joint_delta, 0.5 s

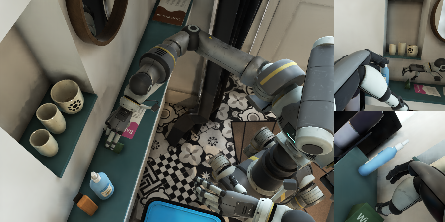R joints 101 72 -82 102 88 -34 -8, 651 -294 91, 49 10 -87, 69 56 46, 51, tips 12 8 104, 20 71 105, 5 71 105, -8 34 55, -18 33 51. L joints 78 31 -25 122 75 -72 65, 492 6 258, -3 -82 -58, -88 30 -38, 81, tips 13 10 103, 18 -89 104, 3 -89 105, -11 -90 102, -24 -88 86. Torso joints 258. Camera 696 116 954, -25 -42 -87, -86 51 0

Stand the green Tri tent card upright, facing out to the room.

R576411477465428246551499t500500500i500499500m500500500l501500499 L501500500500500500500500
